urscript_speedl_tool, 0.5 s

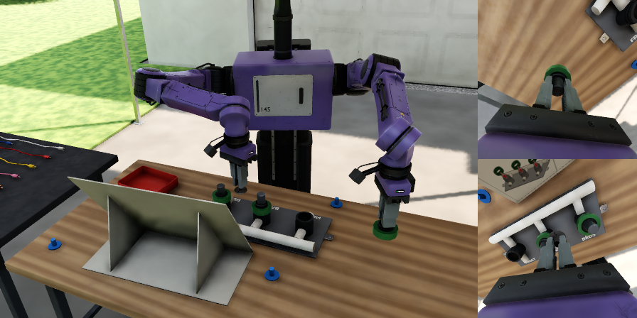R -34 652 1031, 1 100 0, -75 1 66, 11. L 312 639 819, 0 100 0, -2 0 100, 23. Base. Camera 799, -3 49 87, 100 6 0

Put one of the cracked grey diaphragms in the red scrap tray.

speedl(in_tool([0.101, 0.253, -0.001, 0.00, 0.01, -0.27]), a=5) # right
rq_move(255) # right
speedl(in_tool([0.000, 0.000, 0.000, 0.00, 0.00, 0.00]), a=5) # left
rq_move(225) # left
set_base([0.000, 0.000, 0.000])
